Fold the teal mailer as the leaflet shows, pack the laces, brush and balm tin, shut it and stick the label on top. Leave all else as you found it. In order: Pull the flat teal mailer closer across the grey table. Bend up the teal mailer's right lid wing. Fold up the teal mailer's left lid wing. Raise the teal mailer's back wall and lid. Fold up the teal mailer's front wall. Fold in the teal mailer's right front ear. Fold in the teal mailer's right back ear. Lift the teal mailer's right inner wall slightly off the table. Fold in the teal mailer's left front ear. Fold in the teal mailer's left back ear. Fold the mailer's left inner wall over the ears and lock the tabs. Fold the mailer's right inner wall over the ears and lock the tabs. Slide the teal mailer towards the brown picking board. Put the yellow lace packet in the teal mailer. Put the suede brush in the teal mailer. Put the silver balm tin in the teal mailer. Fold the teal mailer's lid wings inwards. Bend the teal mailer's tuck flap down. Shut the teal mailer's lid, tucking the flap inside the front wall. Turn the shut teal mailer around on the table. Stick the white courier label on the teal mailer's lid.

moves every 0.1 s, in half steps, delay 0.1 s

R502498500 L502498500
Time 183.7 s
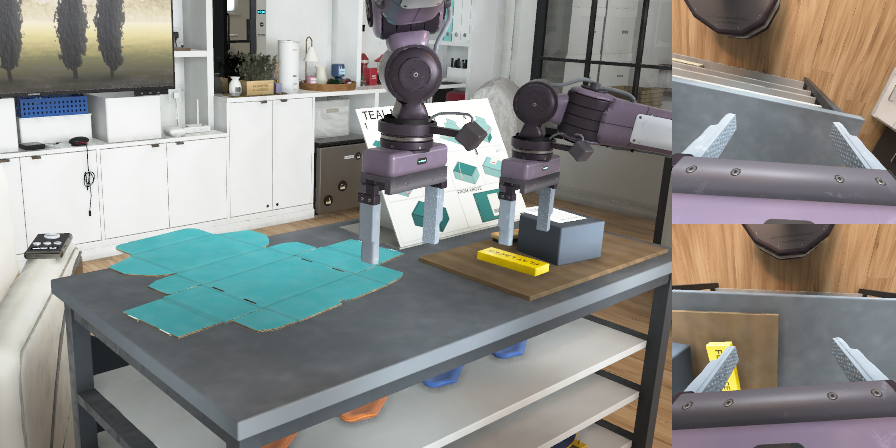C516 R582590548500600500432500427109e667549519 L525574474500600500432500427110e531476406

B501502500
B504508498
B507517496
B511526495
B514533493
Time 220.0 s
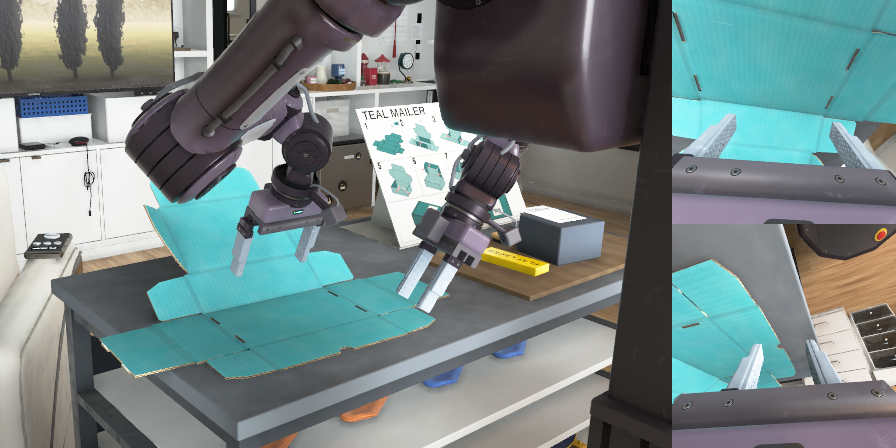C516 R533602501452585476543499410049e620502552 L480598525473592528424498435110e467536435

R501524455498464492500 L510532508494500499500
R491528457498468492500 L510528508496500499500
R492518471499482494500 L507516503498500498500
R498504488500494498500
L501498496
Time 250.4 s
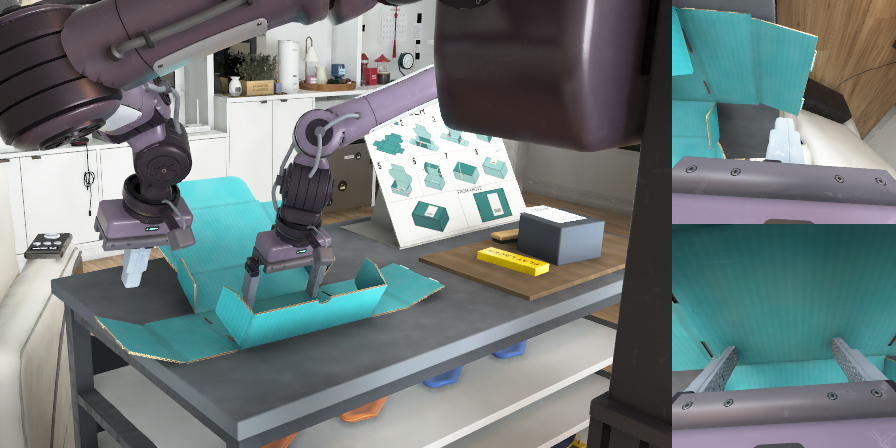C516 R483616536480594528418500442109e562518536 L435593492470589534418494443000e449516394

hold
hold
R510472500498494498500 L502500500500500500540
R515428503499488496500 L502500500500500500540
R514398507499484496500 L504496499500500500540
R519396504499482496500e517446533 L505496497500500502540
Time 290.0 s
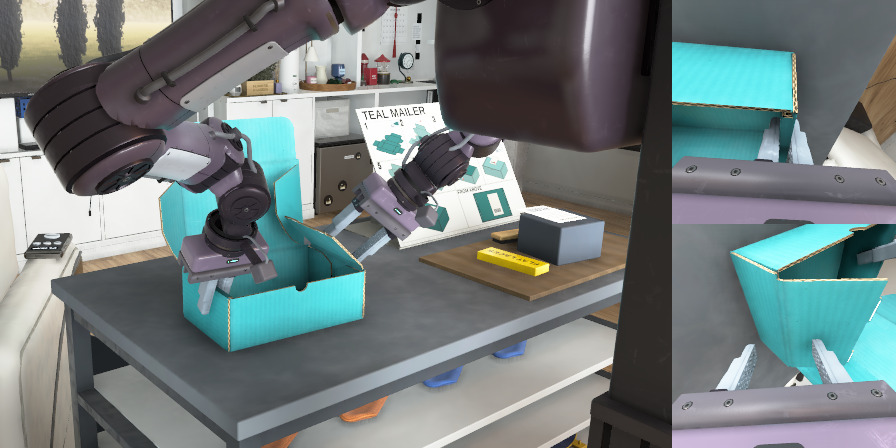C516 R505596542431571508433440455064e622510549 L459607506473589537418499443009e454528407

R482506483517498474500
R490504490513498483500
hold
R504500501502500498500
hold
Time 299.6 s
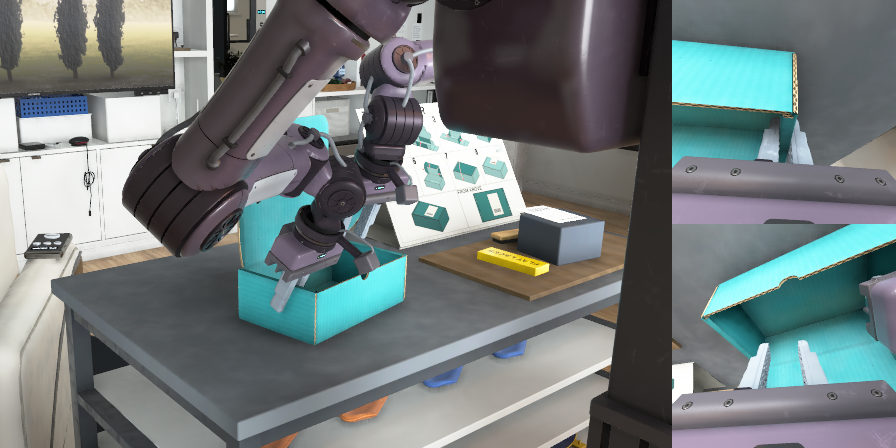C516 R510588535474589538417500444032e588511551 L485607510464589528439500421009e470544419

B500459499
B501453498
B501453499
B500459499
B500471500
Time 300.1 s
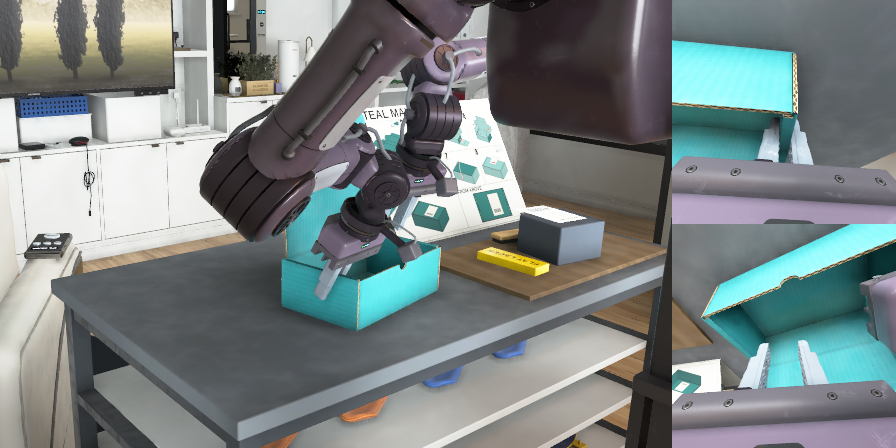C516 R528588551474589537417500444032e605510565 L503607525464589528438500421009e487544434

B500487500
hold
hold
hold
hold
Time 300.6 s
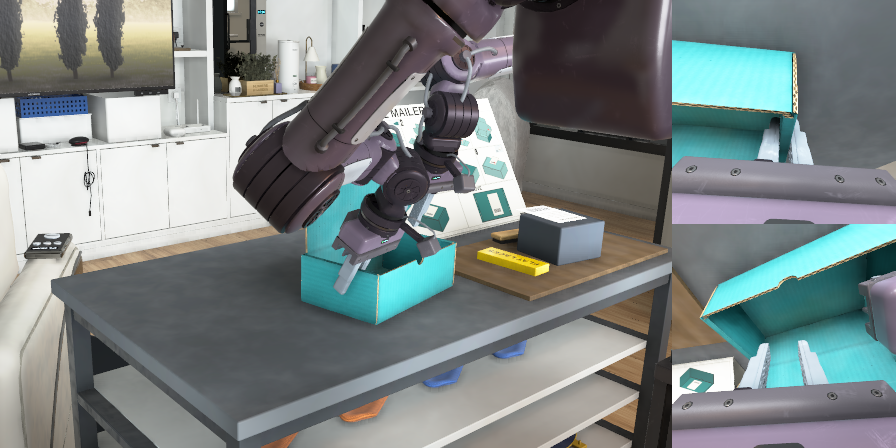C516 R532588554474589538417500444032e610511569 L507607529464589529438500421009e492544438

hold
hold
hold
hold
L500498498500500500531
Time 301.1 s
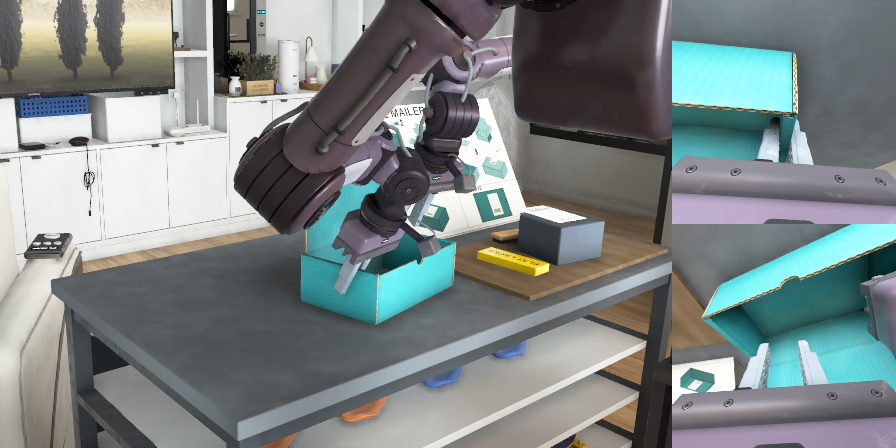C516 R533588555474589538417500444032e611511569 L508607529464589528438500421009e492544438

hold
hold
hold
hold
hold
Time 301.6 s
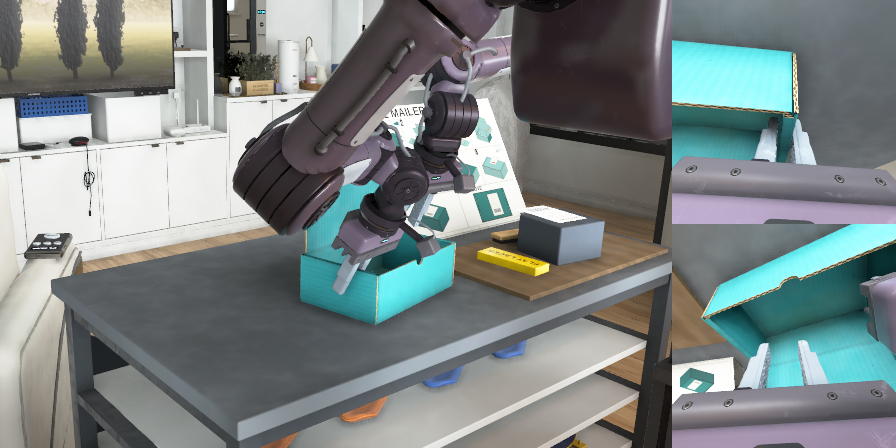C516 R533588555474589538417500444032e611511569 L508607529464589528438500421020e493544438

hold
hold
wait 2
R539500520495498495537 L511462492506500491500
R576502543488494490500 L519426484515502483500
R592502550486492491500 L515424476521506481500
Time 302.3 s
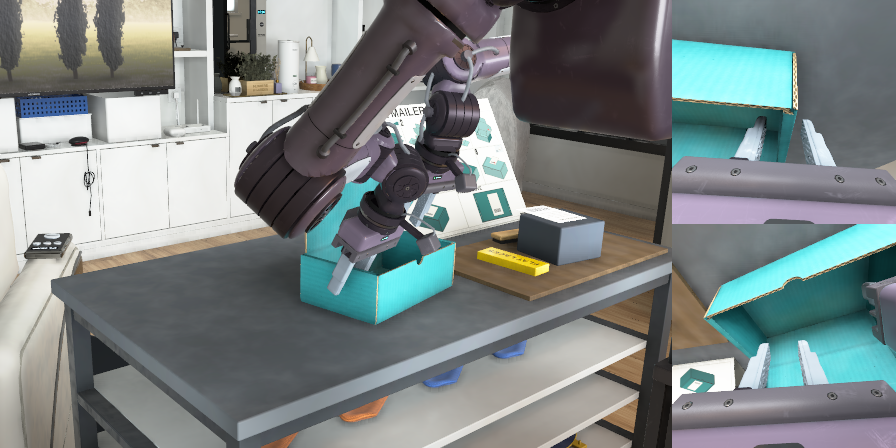C516 R535588557476590536418501443032e614510570 L508604529467589530438503421040e494546436

R590502551488494490500 L511438475521512485500
R586502550487494488500e588472500 L499456478520520498500
R584504550485494489500e580470493 L489474478519526510500
R584504552485494489500e576470490 L485482479516528517500
R586504550487494488500 L487484478514528519500
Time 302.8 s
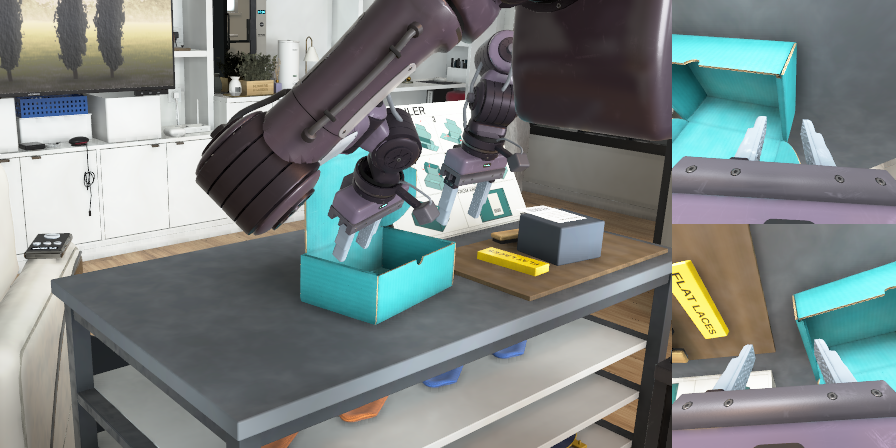C516 R558589570482595524421501438069e642503571 L510590523478585548430521431040e484537418

R588508549487492488500 L488486480514528519500
R586518548487492488500 L486488482513528522500
R576540543487494488500 L485488487513528522500
R562554534488494490500 L481488490515528521500
R534538517492496493500 L478488494515528523500
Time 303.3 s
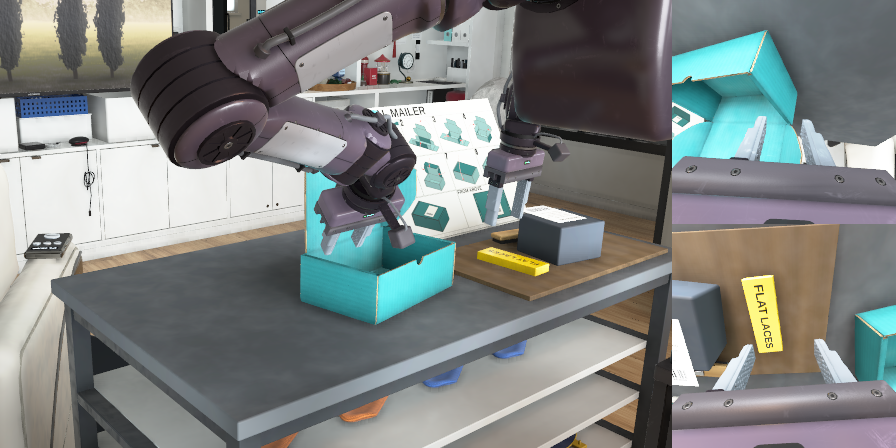C516 R583594585493599509426501433069e656499567 L506586518479573565410511458040e475520407

R511512504 L481488498513528524500
L482488500513528522500
L482488500513528522500
R500498498500500500500 L482488502515528521500
L483488506514528519500
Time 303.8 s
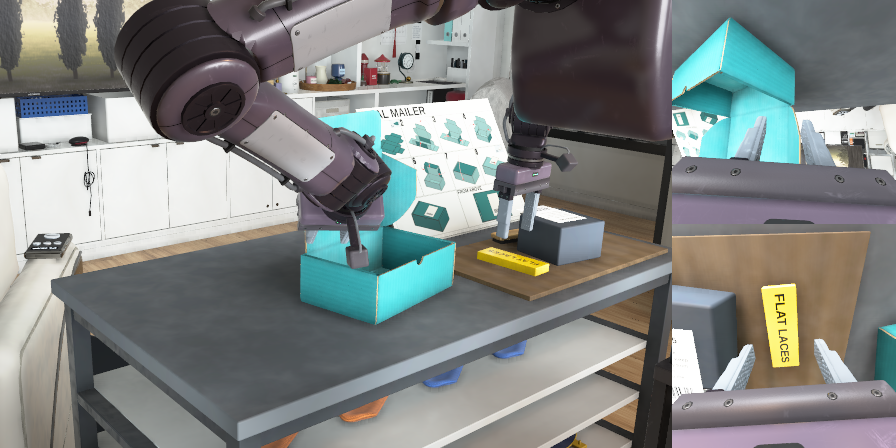C516 R587600587495600505427500431069e656500567 L501583518483561578402497482040e474514400

L481488506513526522500
L481488506513526522500
R502498498 L482488504513528522500
L482488504513528522500
L482490502513528522500
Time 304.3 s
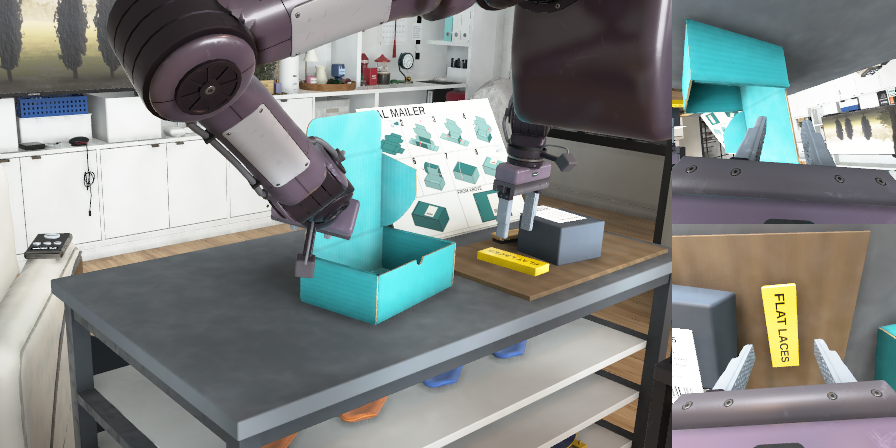C516 R587600587495600505427500431069e656500567 L495580520496547588404475509040e474509397

L482488502512528520500
L482488504512528520500e493488506
L484490503513528522500
L482490504513526522500
L484490501513526522500
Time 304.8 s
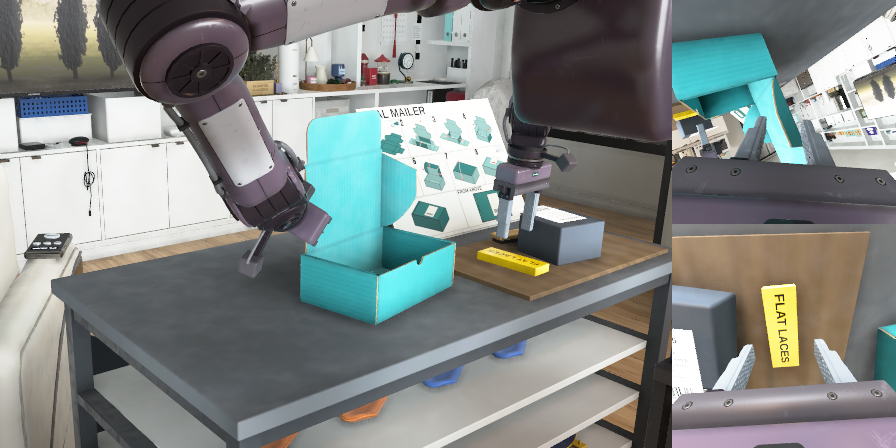C516 R587600587495600505427500431069e656500567 L490577521512537592416454529040e473506396

L484488501513528522500
L484488501513528522500
L484490501513528522500
L484490503512526520500
L492494502506516511500
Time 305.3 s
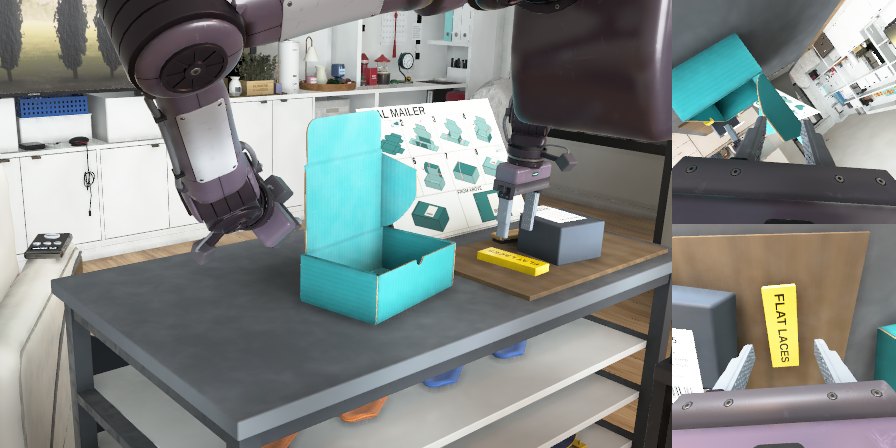C516 R587600587495600505427500431069e656500567 L485575522529530591438434542040e472505398

L498498498
hold
L502498498
hold
hold
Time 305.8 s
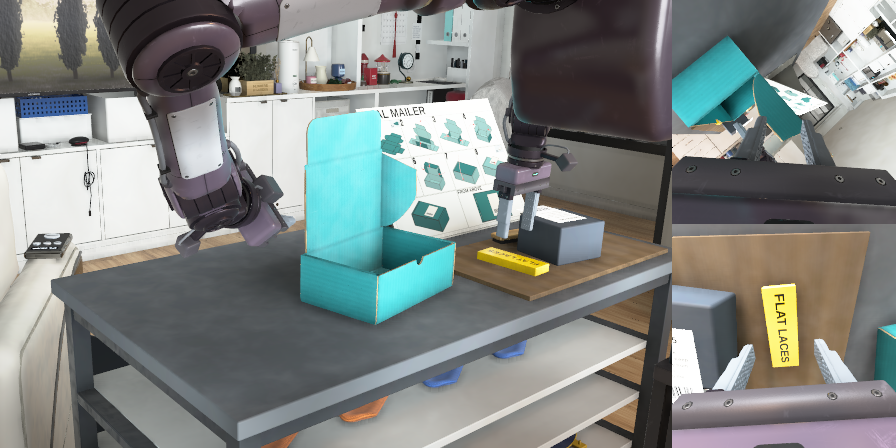C516 R587600587495600505427500431069e656500567 L484574522534529589444430544040e472505399

R500530502
R502560502500502500500
R504562499e477520505
R502548500
R500530500
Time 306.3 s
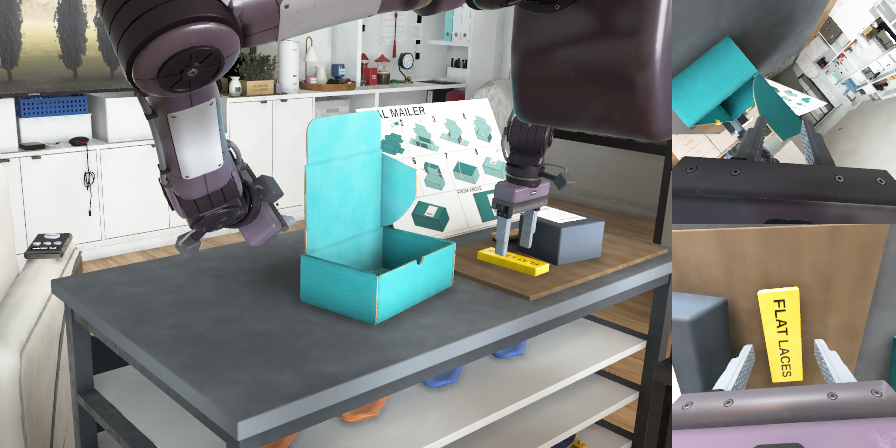C516 R588610587496600505427500432069e653503567 L484574522534529590444430544040e472505399

R502518498
hold
hold
hold
hold
hold
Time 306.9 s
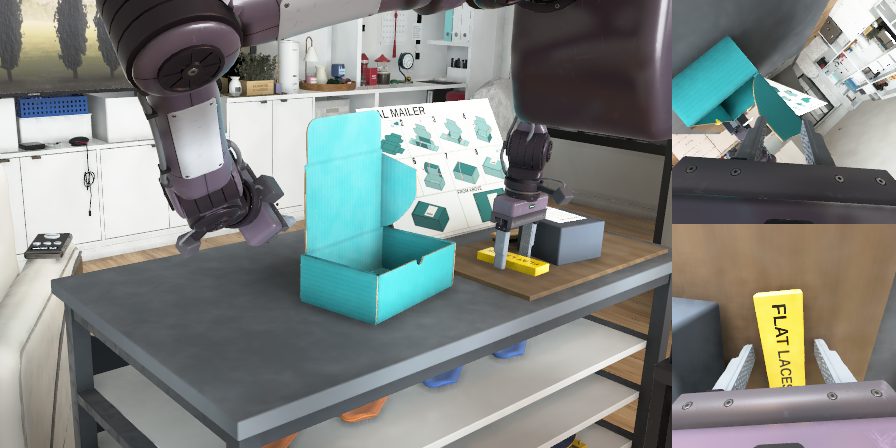C516 R588614588495600505427500432069e652505567 L484574522534529590444430544040e472505400

hold
R500498500
hold
hold
hold
R502498498500500500497
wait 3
R502500500500500500496
R502500500500500500497
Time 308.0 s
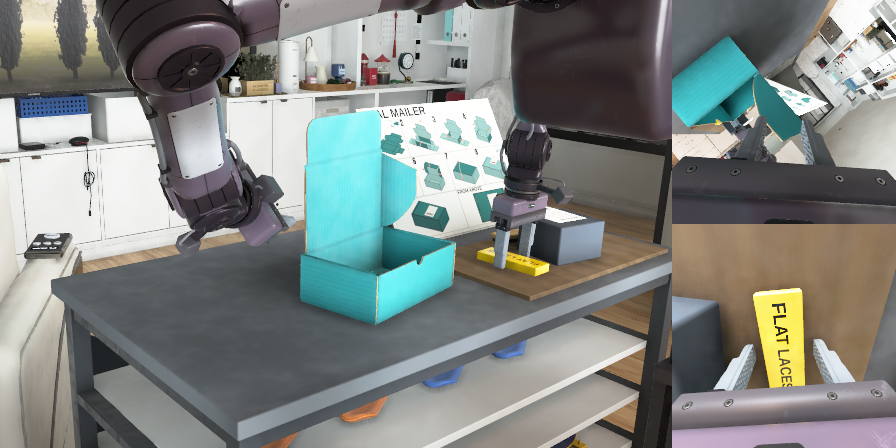C516 R587614588496600505427500432067e652505568 L484574522534529590444430544040e472505400

hold
R502498498500500500497
hold
R500498498500500500497
hold
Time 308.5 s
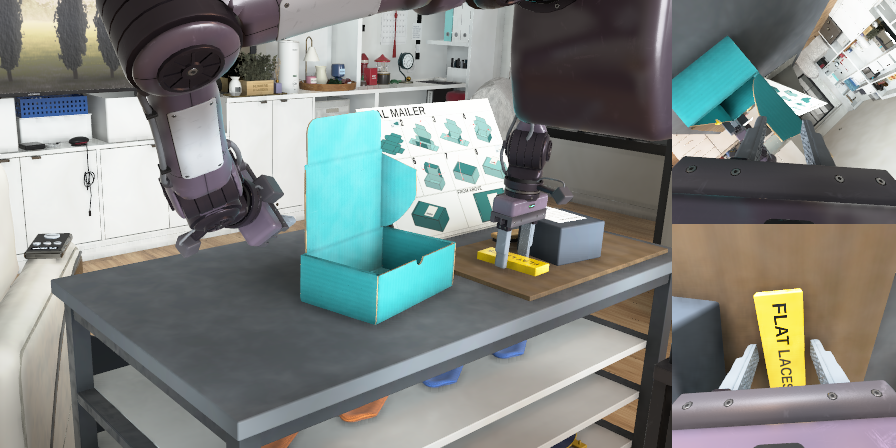C516 R588614588496600505427500432060e651505568 L484574522534529590444430544040e472505400

R502498500500500502497
hold
R502500498500500500497
hold
R502500498500500500497
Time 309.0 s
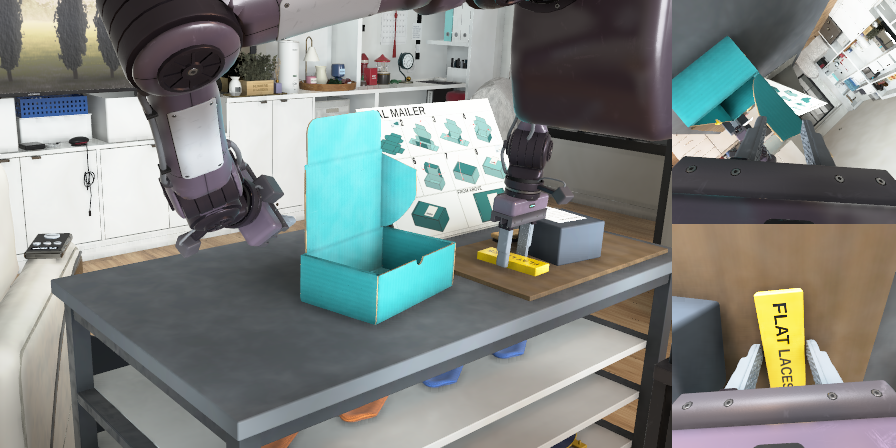C516 R588614588495600505427500432051e652505567 L484574522534529590444430544040e472505400

hold
R502498500500500500497
hold
R500498498500500500497
R500498498
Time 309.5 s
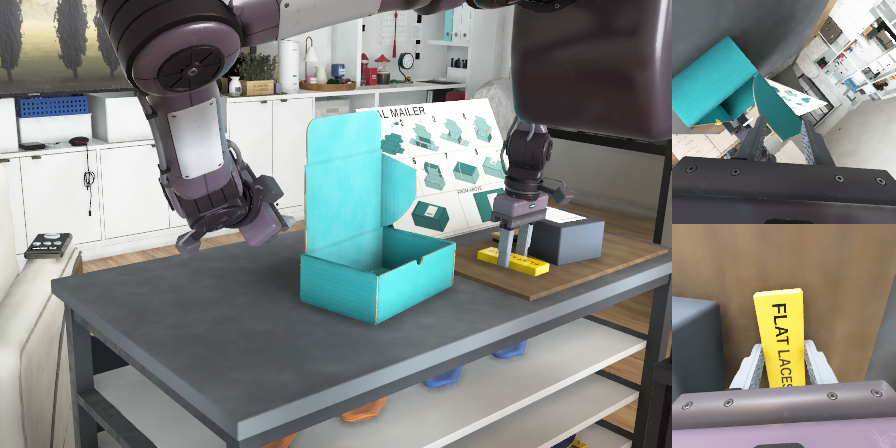C516 R588614588495600505427500432045e652505567 L484574522534529590444430544040e472505400

hold
R502492500
R502482498
R502462498
R502434500
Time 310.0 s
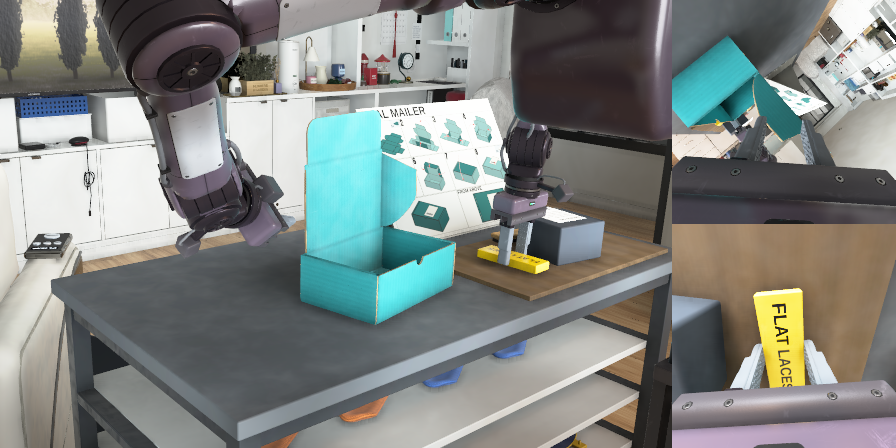C516 R587613588495600505427500432043e652504567 L484574522534529590444430544040e472505400

R500414500
R502408498
R502428498
R502466498
hold
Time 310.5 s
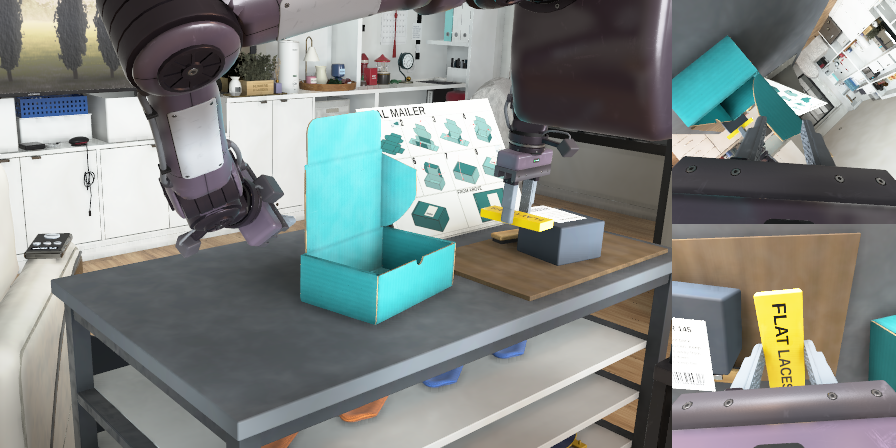C516 R588592588495600505427500432043e658497566 L484574522534529590444430544040e472505400

hold
R500500500
hold
R491498488500492500500
R473498471500476500500e480498510
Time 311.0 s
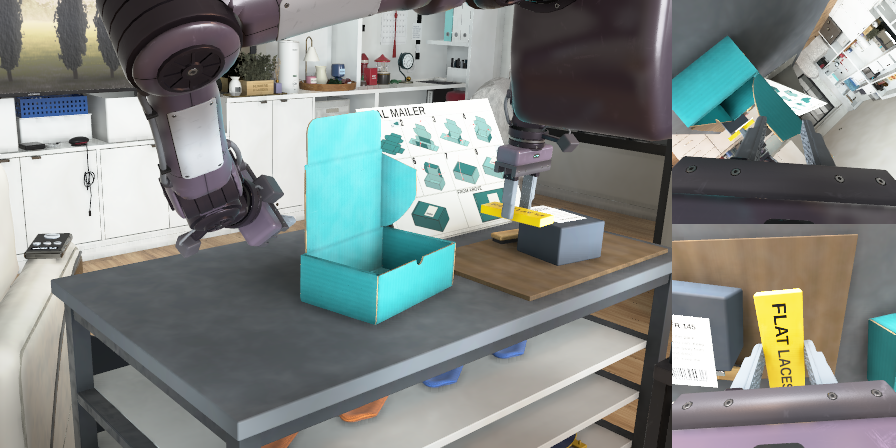C516 R588592588495600505427500432043e658497566 L484574522534529590444430544040e472505400

R461498459502466500500
R457498458502462500500
R458498456500462500500
R458498456498462500500
R460498457500464500500
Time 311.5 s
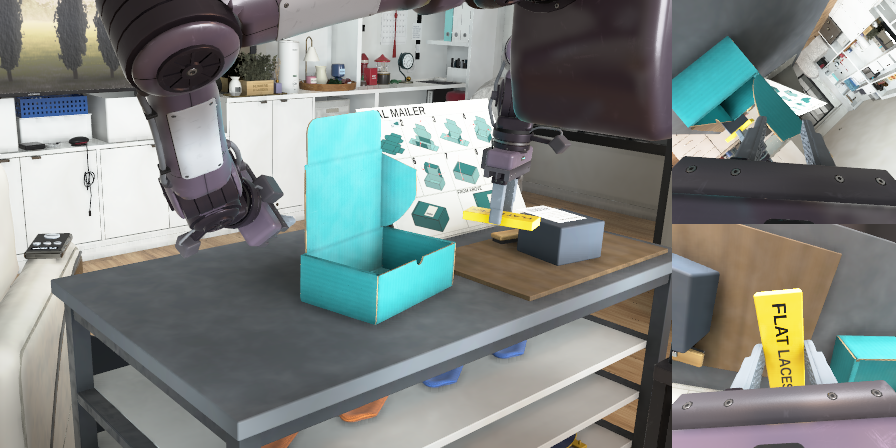C516 R579591579494600504447500415043e651498569 L484574522534529590444430544040e472505400

R460498457500464500500
R460498457500462500500
R458498458500462502500
R458498458500464502500
R460498457500464500500e451502508
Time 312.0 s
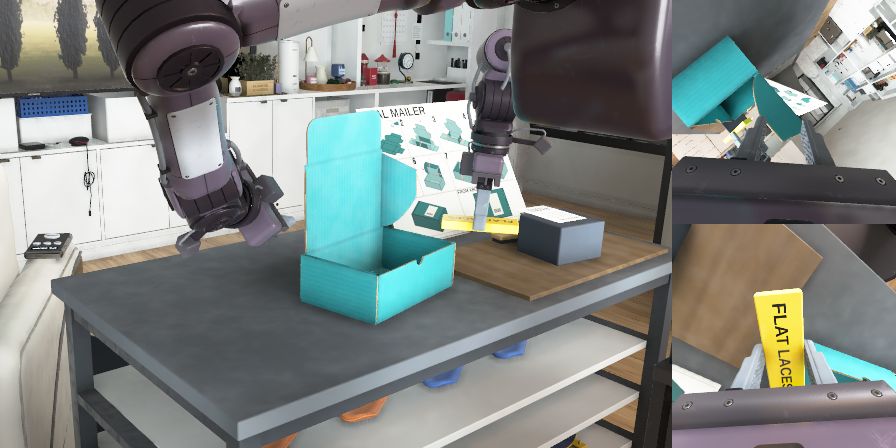C516 R566591566493600501485500401043e641501572 L484574522534529590444430544040e472505400

R460498457500464500500
R459496460500464500500
R457498462500462500500
R456500464500462500500e441498502
R453500469500464500500e435484501
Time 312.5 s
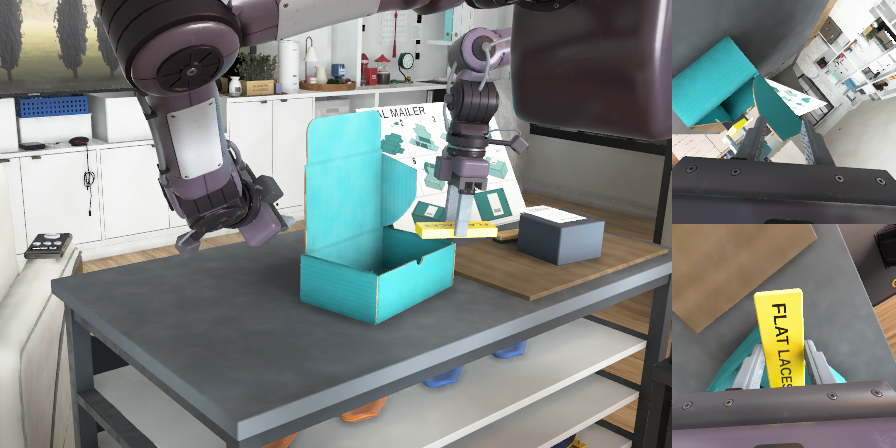C516 R554591555493600499520500402043e627502573 L484574522534529590444430544040e472505400

R450498474500464500500e432484498
R448500476500464500500e435494493
R448502478498464500500e441500490
R449500480498462502500e438496486
R448500478500462502500
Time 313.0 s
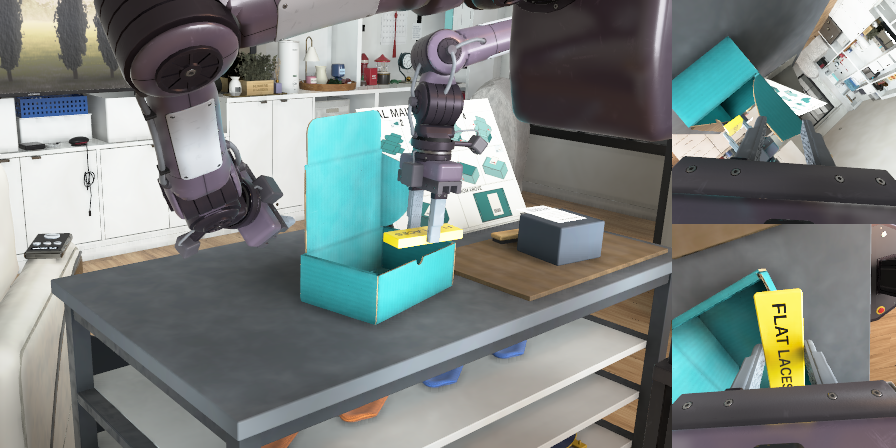C516 R540592549495600497550500413043e609500572 L484574522534529590444430544040e472505399

R449512480500464502500
R451532480500466500500
R464556485500474500500
R484584491500486502500
R500586498
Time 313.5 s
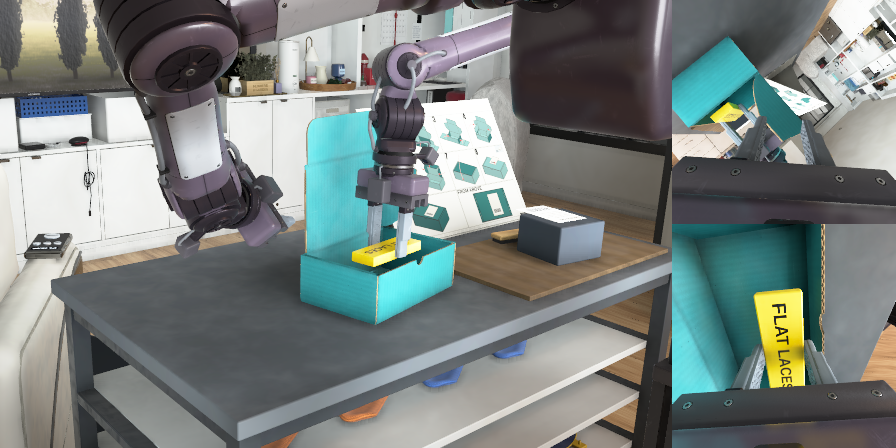C516 R525599543496600494577499437043e593502566 L484574522534529590444430544040e472505399

R504562501
R504538501
R504524499
R504514499
R502504500
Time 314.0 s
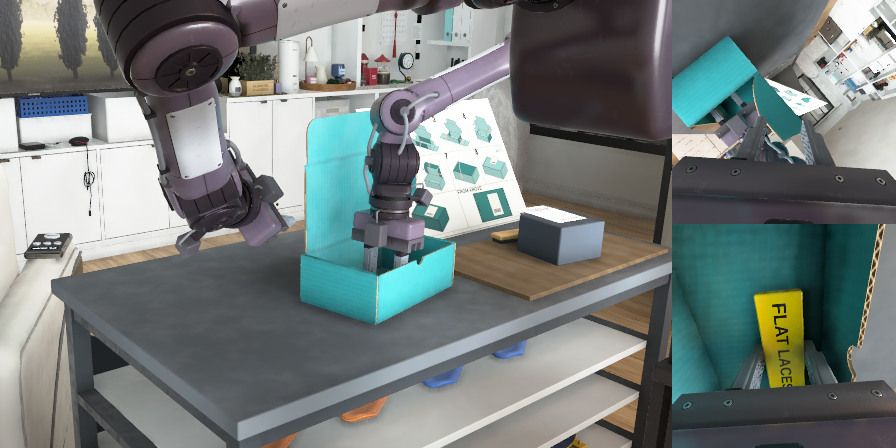C516 R525615543496600494579500438043e591510562 L484574522534529590444430544040e472505399

hold
hold
hold
R502498500
R502498500500500500512
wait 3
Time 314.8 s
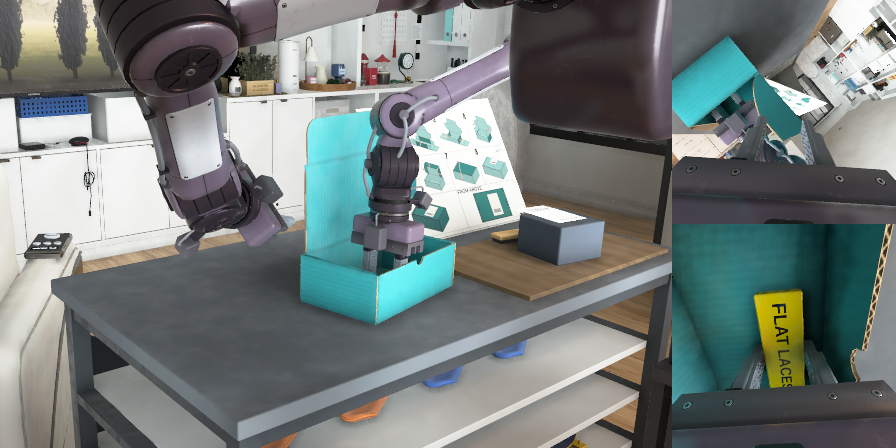C516 R524616543496600494578500438050e591511562 L484574522534529590444430544040e472505399

hold
hold
R502474500
R502430500
R504400499
R504394499
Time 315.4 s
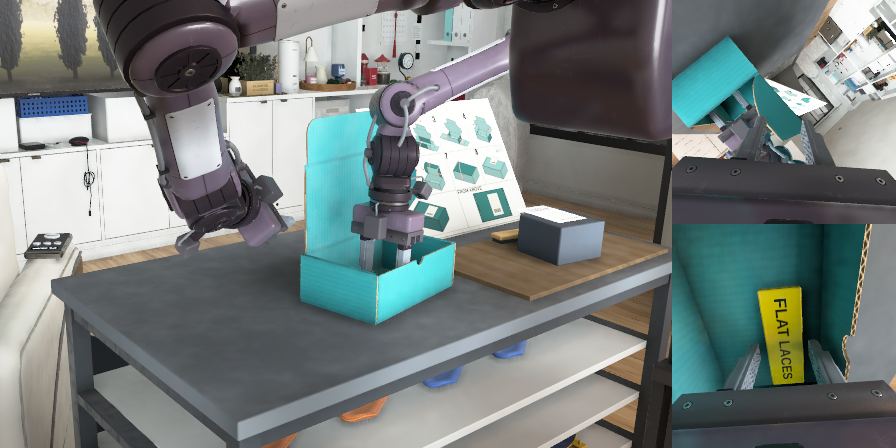C516 R524611543495600494578500438055e592507564 L484574522534529590444430544040e472505399

R504418499
R504462499
hold
hold
R502500500
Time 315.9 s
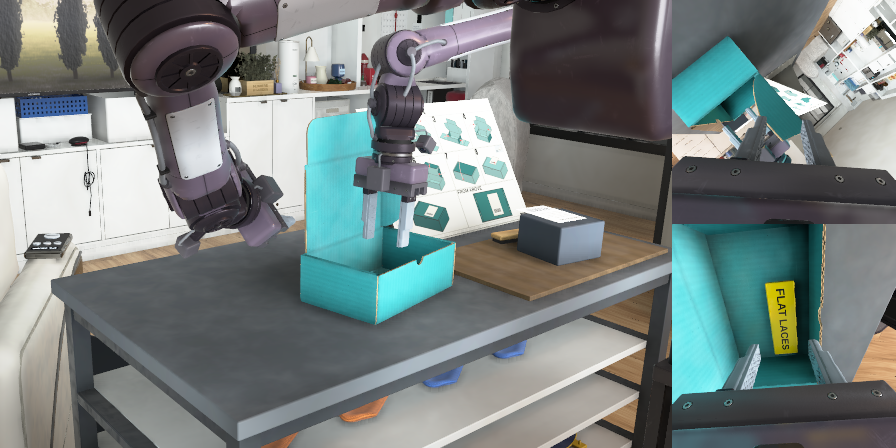C516 R525592543495600495578500438055e595500567 L484574522534529590444430544040e472505399

hold
hold
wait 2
R539498512500500500496
R575496525
R590496532 L504496501500500502500
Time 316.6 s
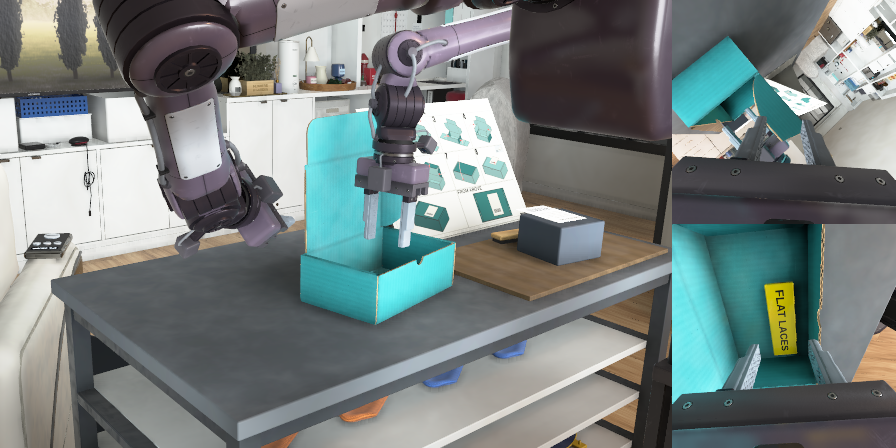C516 R527592544496600495579500438055e597500568 L484574522534529590444430544040e472505399

R589494533
R586494529
R580496532502502498500 L502500498
R563496558503506495500e550482506
R544496585505510493500
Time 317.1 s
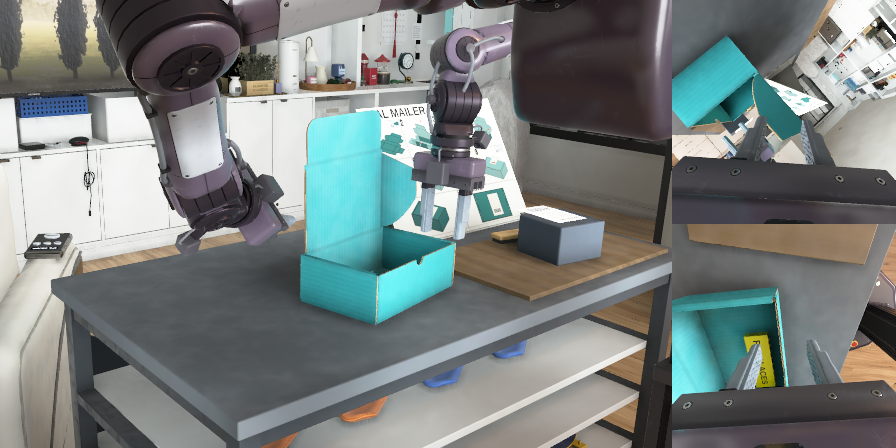C516 R549591552495600495578500438051e621498574 L484574522534529590444429544040e472505399

R536496597506514491500
R536496597508514490500
R539494598509514492500
R538494596509514492500
R536494597508514490500
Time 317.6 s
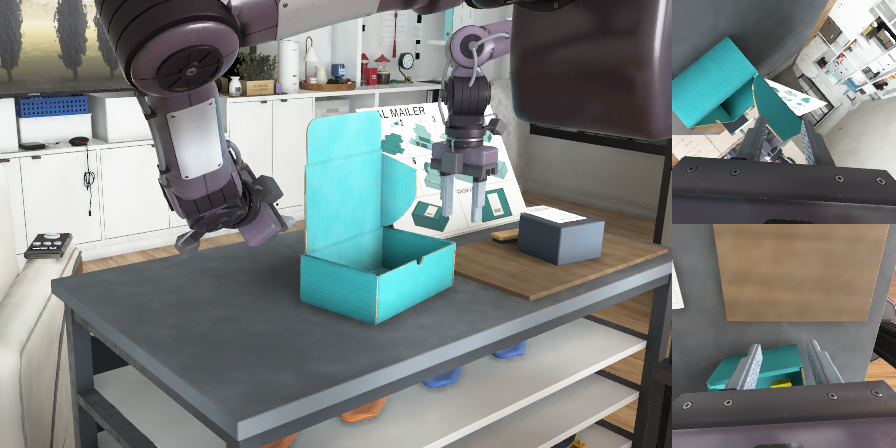C516 R562590578503600501570499429051e628494575 L484574522534529590444429544040e472505399

R536496597508512490500
R536496597509512492500e486490501
R540498594509514492500e476492503
R545506589510514490500
R552520581510514490500
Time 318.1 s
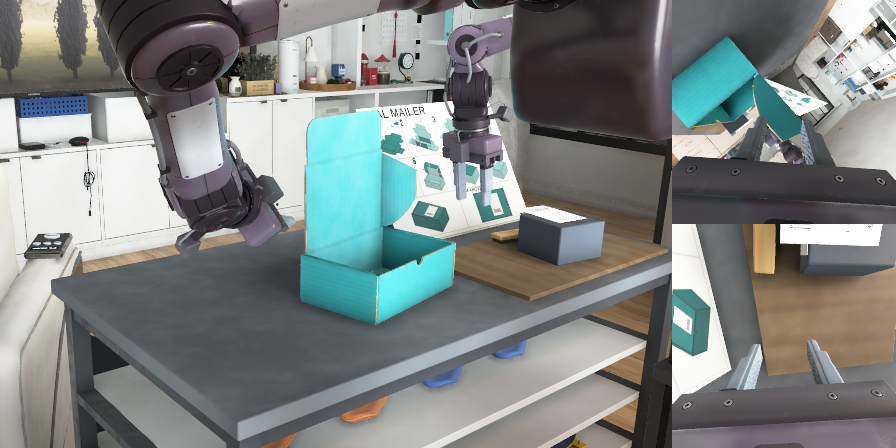C516 R571589603511599506561498421051e626492575 L484574522534529590444429544040e472505399

R561538565509516492500
R565550546509514492500
R544534524
hold
R502498498502500500500
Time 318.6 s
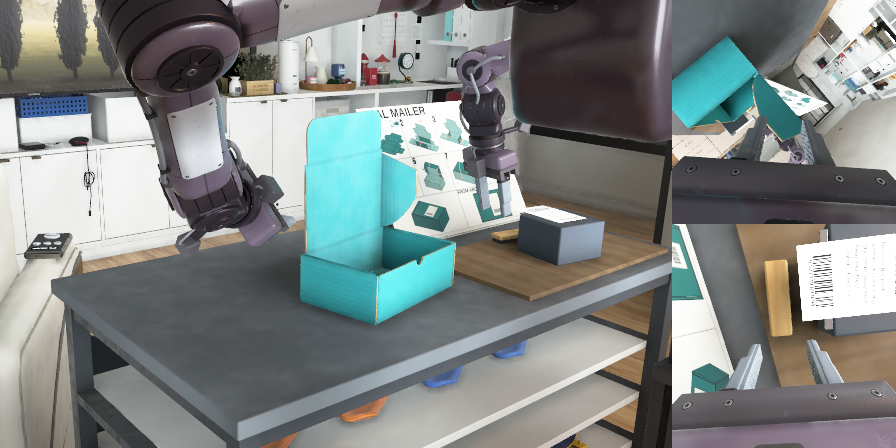C516 R586599621521597511550499413051e624496574 L484574522534529590444429544040e472505399

hold
R502504498
R511532504500502500500
R519560510
R519560510
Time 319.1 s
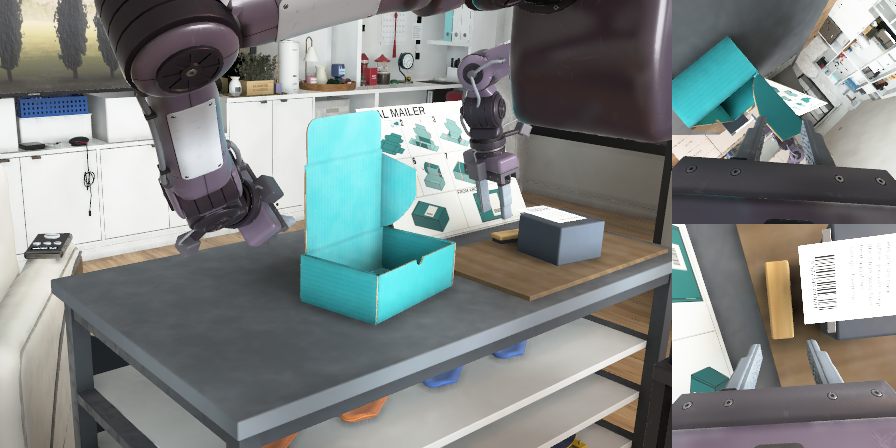C516 R587602622521597512550500413051e623498574 L484574522534529590444429544040e472505399

R516546507
R511530502
R508518498
R504506499
hold
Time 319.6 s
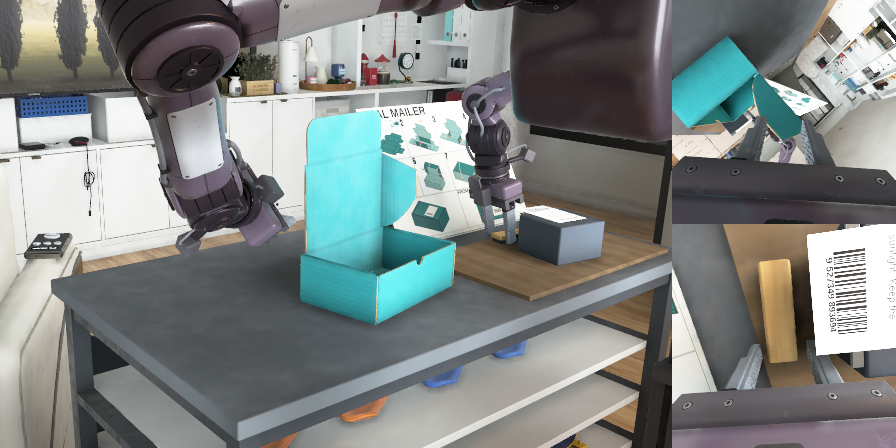C516 R590614624521597512549500413051e620505572 L484574522534529590444429544040e472505399

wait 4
R501498496
hold
R502498498
hold
hold
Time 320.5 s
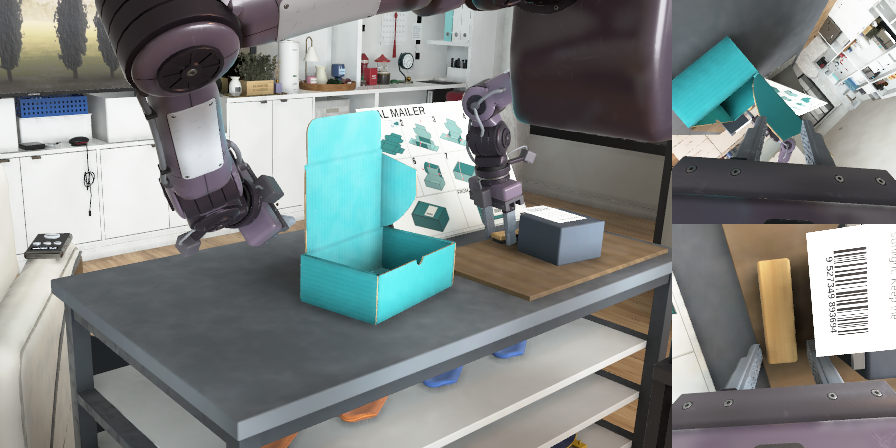C516 R590614624521597512549500413051e620505572 L484574522534529590444429544040e472505399

R502498498500500500494
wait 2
R502498498500500500494
R502498498500500500494
R502498498500500500494
R502498498500500500494
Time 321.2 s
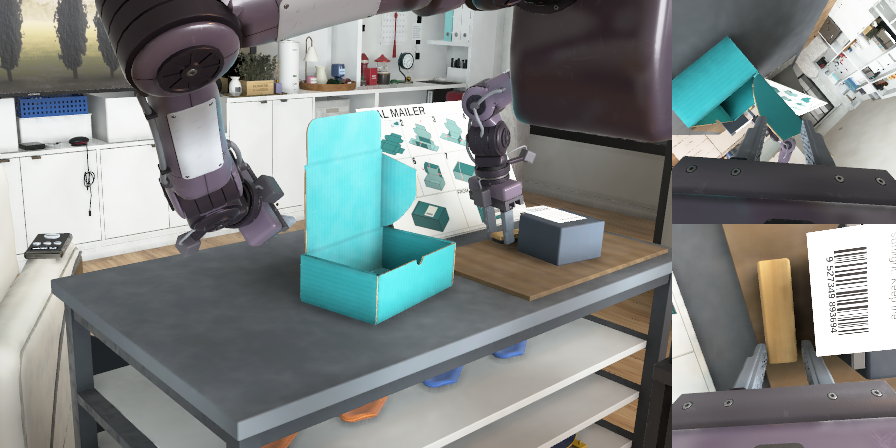C516 R590614624521597512549500413039e620505572 L484574522534529590444429544040e472505399

R502498498500500500494
R502498498500500500494
hold
R500492498500500500494
R495482497
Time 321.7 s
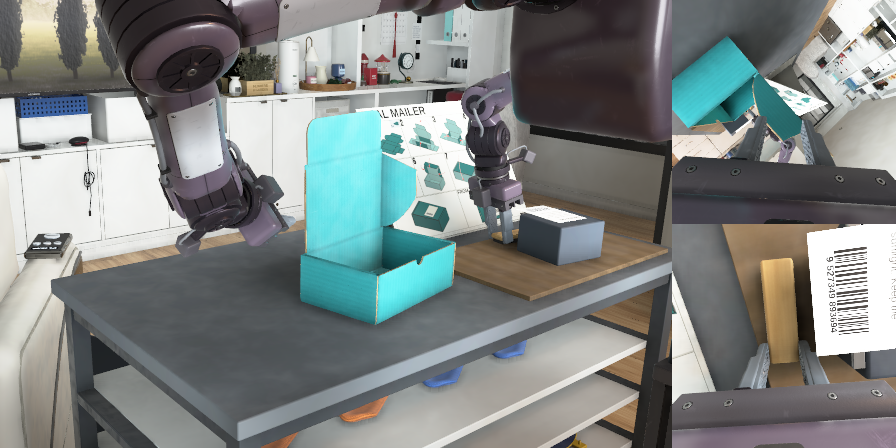C516 R590614624522597512549499413032e620505572 L484574522534529590444429544040e472505399

R485460497
R474434495
R465414489e497454505
R462406483e493452506
R470426484500500500500e491466504
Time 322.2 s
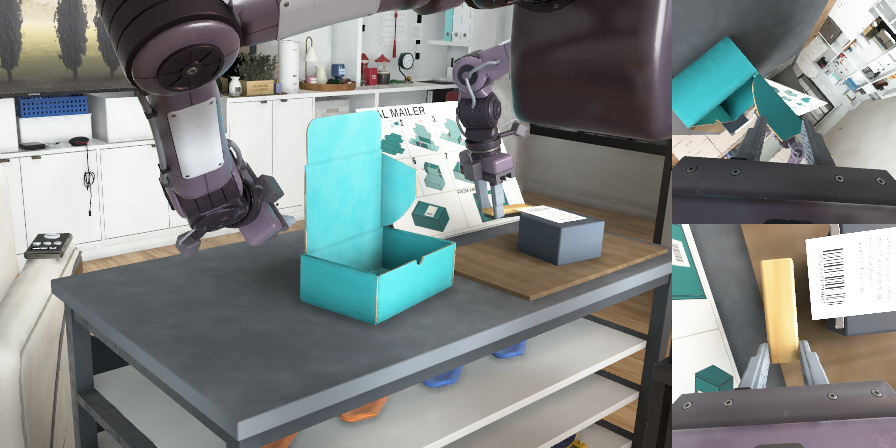C516 R583598623521597512549500413032e621498574 L484574522534529590444429544040e472505399

R488466490
hold
hold
hold
R502498498
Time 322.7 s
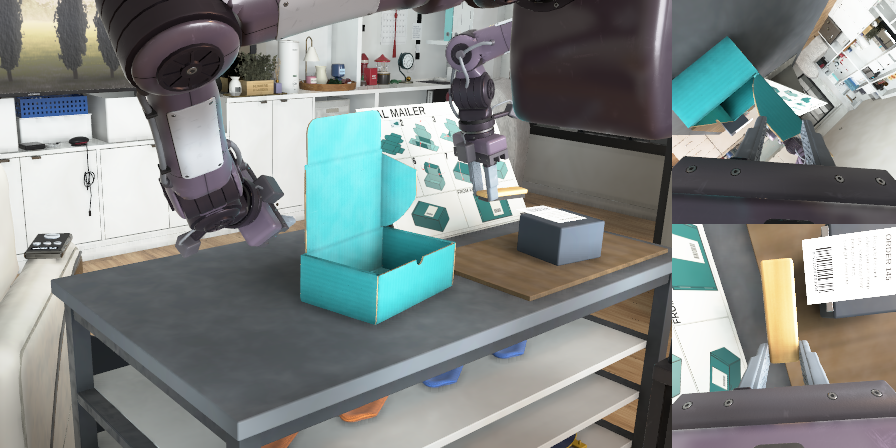C516 R580591621521597512549500413032e621493575 L484574522534529590444429544040e472505399

R501498494502498500500
R496498472500484500500
R494496450500470500500
R494496440500464500500
R494498440500464500500
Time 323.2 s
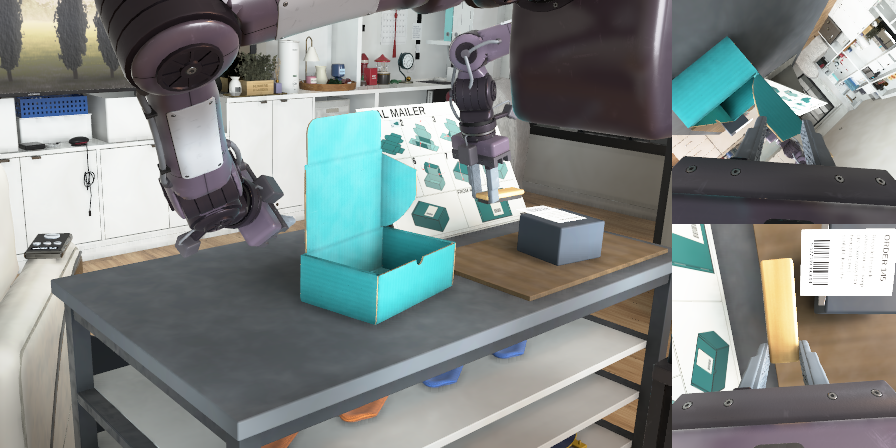C516 R579591614519597515562500422032e625492575 L484574522534529590444429544040e472505399

R492498440500464500500
R490498441498464500500
R490498441498464500500
R492498440500464500500
R491498438500464500500
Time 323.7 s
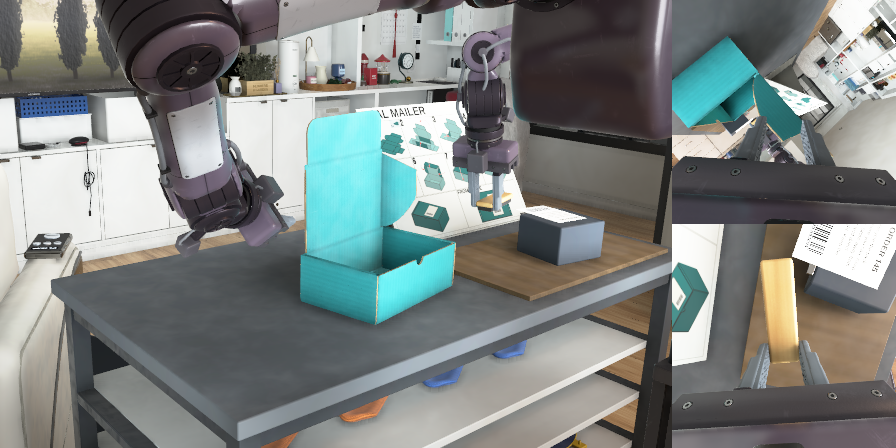C516 R576591598513597521585500448032e632491574 L484574522534529590444429544040e472505399

R491498438500464500500e502494500
R491498438500464500500e500494500
R490498441500464500500e498496500
R492498440500464500500
R489498439498464500500
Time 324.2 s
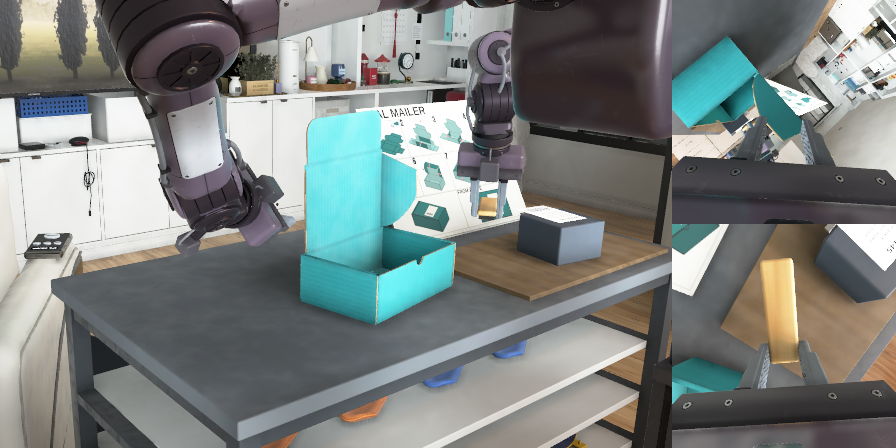C516 R573590581505597524598500480032e634489574 L484574522534529590444429544040e472505400

R491498438498464500500
R490498441500464500500
R486500442500464500500
R482500442500464500500
R473500448500464500500
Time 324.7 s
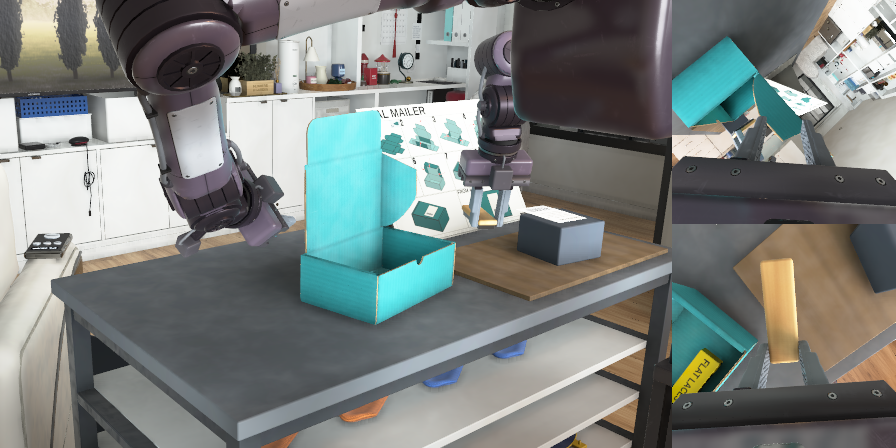C516 R569590565497597524599500515032e633490574 L484574522534529590444429544040e472505400

R464500454500464500500
R458500458500464500500e453498502
R455500460498464500500
R453500473498464500500
R452502485500464502500
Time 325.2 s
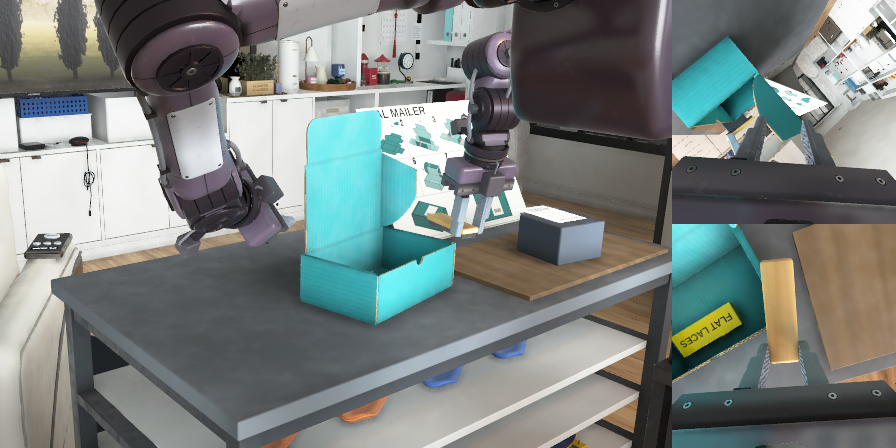C516 R558591553489597521587499548032e622490575 L484574522534529590444429544040e472505400

R454504504500464502500
R453508520500464502500
R453524530500466502500
R456544532500470500500
R468570525500482500500
